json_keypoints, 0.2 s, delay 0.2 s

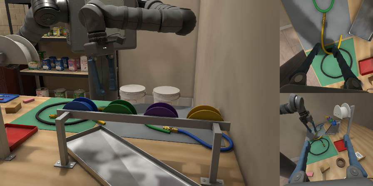R 259 -440 1060, 73 64 -22, 66 -75 1, 124. L 410 -105 947, 18 7 -98, 46 -89 2, 45. Camera 1157 -329 1191, -86 40 -32, 43 90 0
{"right": {"points": [170.9, -517.0, 1087.0, 211.3, -385.9, 1059.1, 306.5, -494.0, 1060.9]}, "left": {"points": [388.1, -113.0, 1064.7, 424.7, -133.5, 947.7, 395.1, -75.7, 946.3]}}

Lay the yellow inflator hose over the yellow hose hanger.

{"right": {"points": [170.9, -517.0, 1086.9, 211.2, -385.9, 1059.1, 306.4, -493.9, 1061.0]}, "left": {"points": [370.5, -125.6, 1045.7, 414.4, -119.3, 930.7, 373.6, -81.0, 930.9]}}
